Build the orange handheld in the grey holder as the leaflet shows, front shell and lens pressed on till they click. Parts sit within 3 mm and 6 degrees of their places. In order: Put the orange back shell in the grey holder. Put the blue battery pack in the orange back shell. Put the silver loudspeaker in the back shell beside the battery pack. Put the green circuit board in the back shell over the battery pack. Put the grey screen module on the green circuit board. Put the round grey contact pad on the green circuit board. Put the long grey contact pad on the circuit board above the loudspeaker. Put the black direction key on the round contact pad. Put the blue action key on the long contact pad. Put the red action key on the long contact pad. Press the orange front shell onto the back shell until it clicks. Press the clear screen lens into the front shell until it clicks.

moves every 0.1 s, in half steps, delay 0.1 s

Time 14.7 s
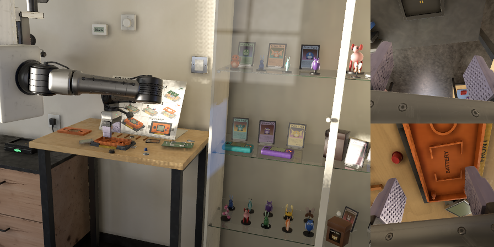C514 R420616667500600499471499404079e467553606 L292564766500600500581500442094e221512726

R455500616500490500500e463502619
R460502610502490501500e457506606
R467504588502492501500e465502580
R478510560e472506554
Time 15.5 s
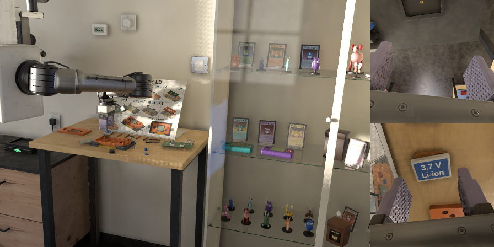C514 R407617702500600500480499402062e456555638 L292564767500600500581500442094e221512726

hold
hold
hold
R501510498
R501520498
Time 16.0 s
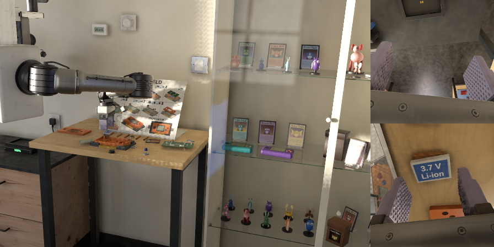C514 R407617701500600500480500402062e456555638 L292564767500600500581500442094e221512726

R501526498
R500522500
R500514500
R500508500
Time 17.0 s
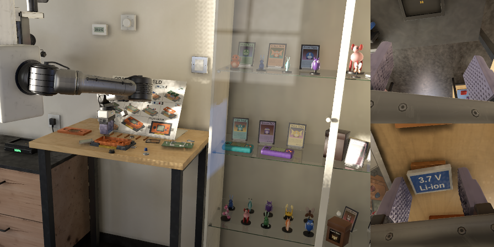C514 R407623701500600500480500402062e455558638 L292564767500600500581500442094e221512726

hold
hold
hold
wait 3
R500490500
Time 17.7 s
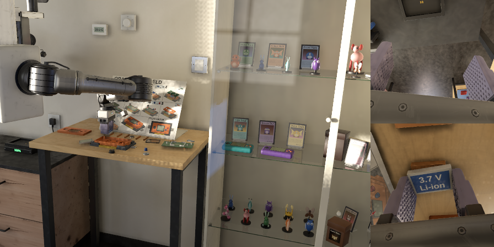C514 R407623701500600500480500402049e455558638 L292564767500600500581500442094e221512726

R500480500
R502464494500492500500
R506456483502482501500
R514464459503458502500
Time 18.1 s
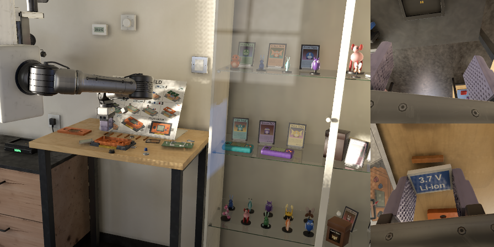C514 R407618700500600500484500401050e456556637 L292564767500600500581500442094e221512726

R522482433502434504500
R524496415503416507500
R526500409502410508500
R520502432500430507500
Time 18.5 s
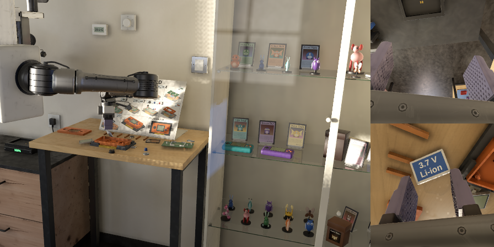C514 R412614686496600502532503405045e462553625 L292564767500600500581500442094e221512726

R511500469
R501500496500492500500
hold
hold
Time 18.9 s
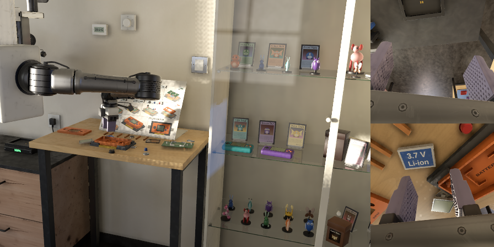C514 R414614680493600501553504415045e465552616 L292564767500600500581500442094e221512726

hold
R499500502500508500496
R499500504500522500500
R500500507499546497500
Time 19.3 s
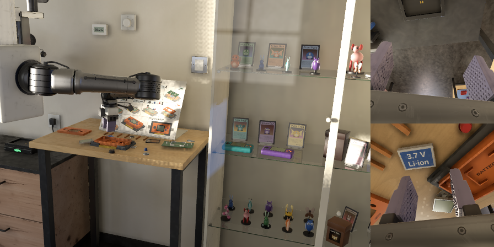C514 R414614680494600501551504414045e465552616 L292564767500600500581500442094e221512726

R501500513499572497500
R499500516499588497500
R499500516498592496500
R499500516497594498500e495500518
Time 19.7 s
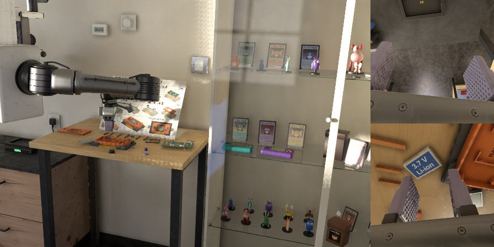C514 R414614683497600503500503400041e465554617 L292564767500600500581500442094e221512726

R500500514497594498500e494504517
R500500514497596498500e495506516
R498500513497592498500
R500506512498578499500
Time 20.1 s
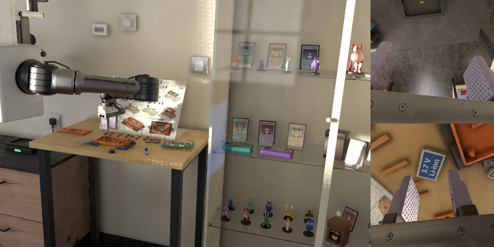C514 R413614686500600501437501422041e463555621 L292564767500600500581500442094e221512726

R499510509498560499500
R498512506498536499500
R499510502500514500500
hold
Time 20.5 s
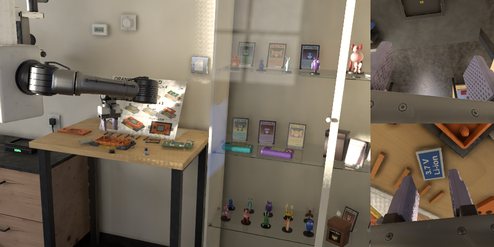C514 R413616687501600500413500450041e462558623 L292564767500600500581500442094e221512726

hold
hold
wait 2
R499516502
R501532503
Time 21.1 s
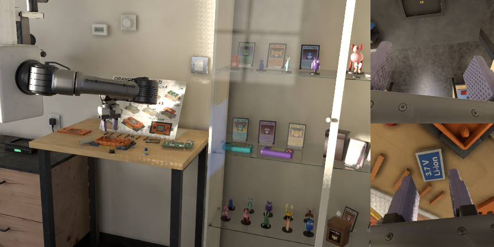C514 R413616687500600500413500450041e462558623 L292564767500600500581500442094e221512726

R499538502499500502500
R500532500
R500522500
R500514500
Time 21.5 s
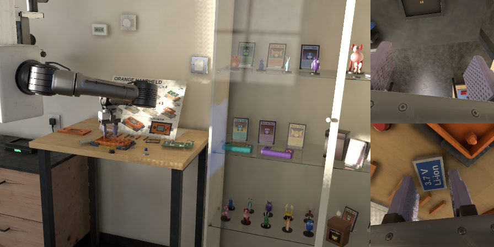C514 R413622688500600500413500450041e461562623 L292564767500600500581500442094e221512726

hold
hold
hold
R500500500500500500488
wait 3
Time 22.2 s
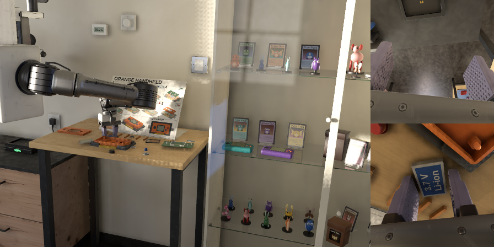C514 R413625688500600500413500450041e461563623 L292564767500600500581500442094e221512726

hold
hold
hold
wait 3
R500490500
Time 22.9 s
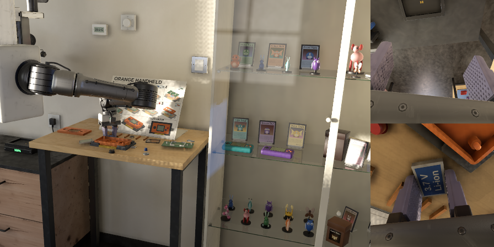C514 R413625688500600500413500450033e461563623 L292564767500600500581500442094e221512726

R501478498
R503458495500496500500
R504448486499488502500
R508456458499466504500
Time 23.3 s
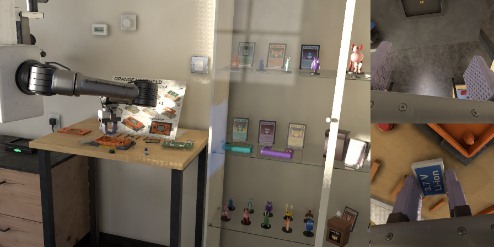C514 R414619687500600500414500448033e462560623 L292564767500600500581500442094e221512726

R515476426498440511500e525478425
R521492402496422514500e526480405
R521500397496418514500e520482403
R515512419495434511500
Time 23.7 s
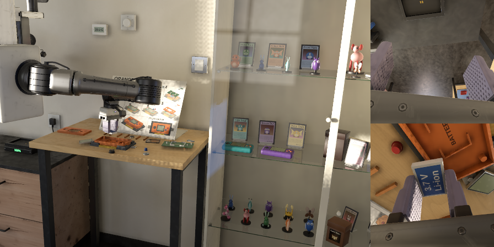C514 R416614674494600498439495421033e466555609 L292564767500600500581500442094e221512726

R509522449496458507500
R505524477498480503500
R503516492
R501508498500498500500
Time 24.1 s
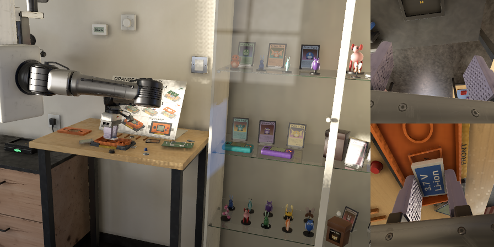C514 R419618662490599493469490406033e468555598 L292564767500600500581500442094e221512726

hold
hold
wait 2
R499504502
R499508502
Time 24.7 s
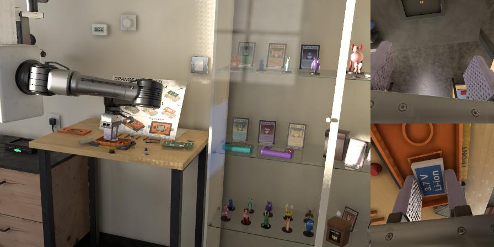C514 R419619661490599493470490405033e468556598 L292564767500600500581500442094e221512726

R500508500
R501506498
R504504498
R506502499499502497500
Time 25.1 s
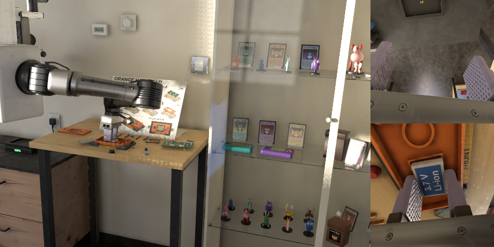C514 R419620661490599493470490405033e467557598 L292564767500600500581500442094e221512726

R503502499498500492500
R502504501494500487500
R502504504495500490500
R501502506501500496500
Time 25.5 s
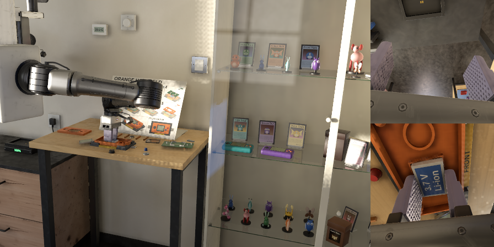C514 R419621661496599490469490406033e467557600 L291564767500600500581500442094e221512726

R499502504512500496500
R498504503520500494500
R499504502515500495500
R498504499
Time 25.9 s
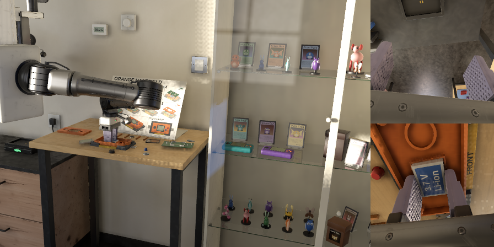C514 R419622662500600499469499405033e467557600 L292564766500600500581500442094e221512726

R498506499
R498508499
hold
hold
